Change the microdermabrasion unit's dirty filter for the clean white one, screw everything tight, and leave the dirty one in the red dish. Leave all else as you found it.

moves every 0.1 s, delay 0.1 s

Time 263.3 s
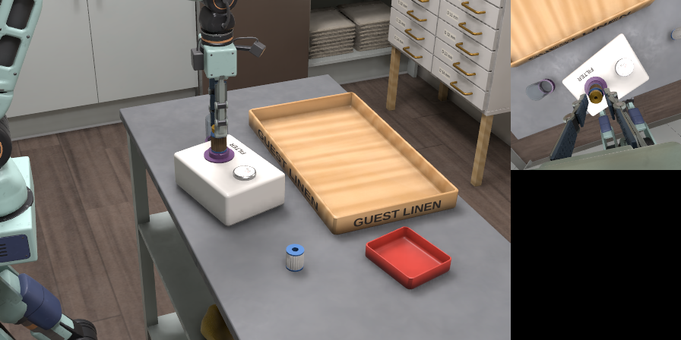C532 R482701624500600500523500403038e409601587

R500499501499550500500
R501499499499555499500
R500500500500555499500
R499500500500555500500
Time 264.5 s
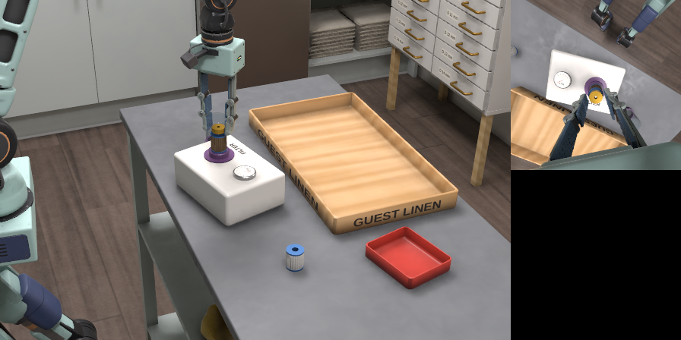C532 R482701624500600500414500551038e406601595

R500500500500556500500
R500501501499555500500
R500500499499555500500
R500500500500555500500
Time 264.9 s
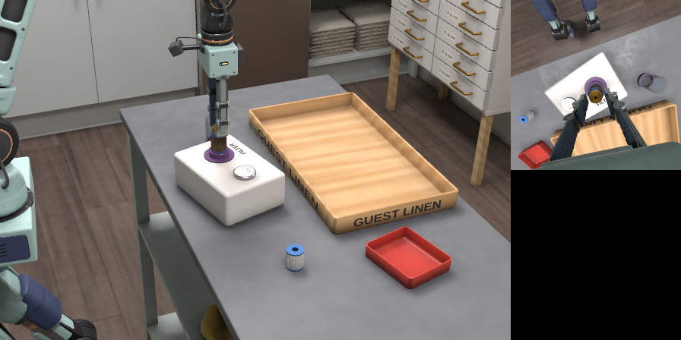C532 R482701624500600500480500598038e404601598

R500500500500555499500
R500500500500555499500
R499500500500555500500
R500500499500554500500
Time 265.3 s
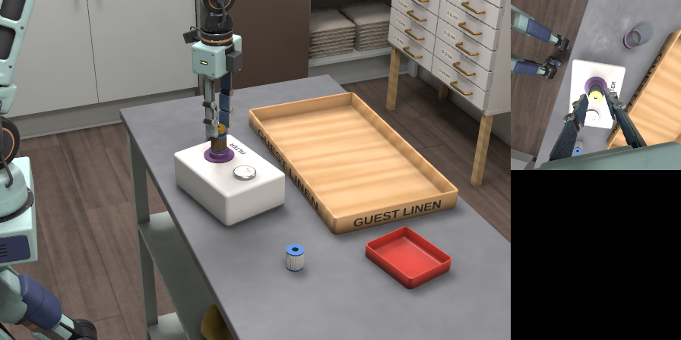C532 R482701624501600500560499580038e403602601

R501500500499555500500
R500500500499556500500e496503514
R500500501500555499500
R500500500500554499500
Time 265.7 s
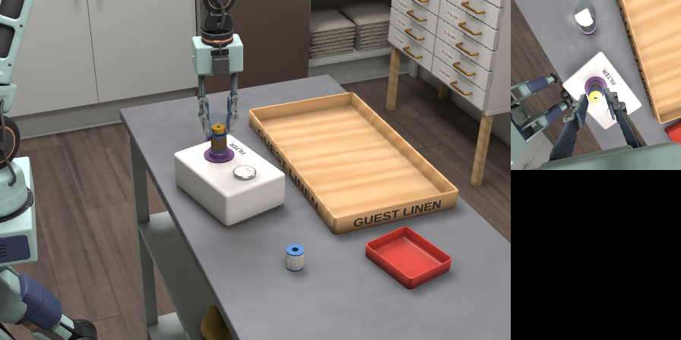C532 R482701624500600500600500498038e401603607

R500500499500554500500
R500500500500554500500
R500500500499554500500
R500500500499556500500e495508519
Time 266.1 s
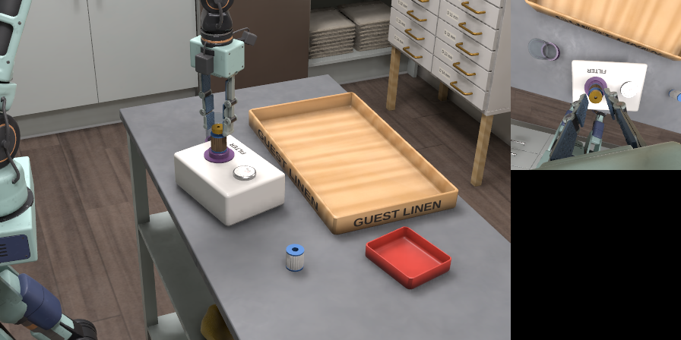C532 R482701624500600500567500425038e399605612

R500500501500543500500e495509519
R500500501500520500500
hold
hold
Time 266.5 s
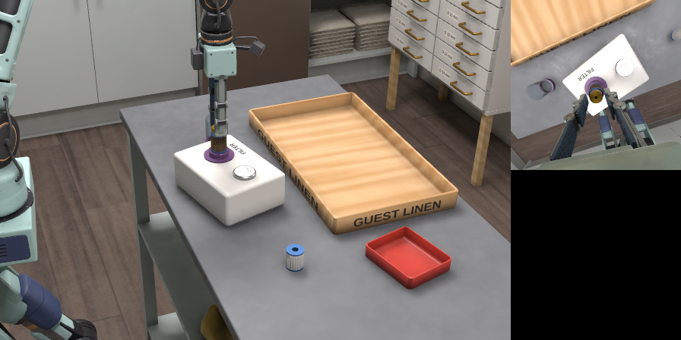C532 R482701624500600500523500403038e398607617

hold
R500500500500500500462
hold
hold
